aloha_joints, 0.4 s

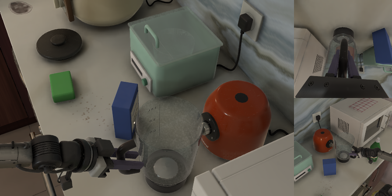R joints 15 -29 17 123 14 19 -17, 356 -76 129, 76 -12 -64, 16 99 0, 20. Camera 127 -468 867, 37 55 -75, 83 -56 0
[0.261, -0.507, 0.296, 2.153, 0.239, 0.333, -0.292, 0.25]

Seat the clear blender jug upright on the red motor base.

[0.263, -0.503, 0.288, 2.143, 0.234, 0.353, -0.286, 0.00]
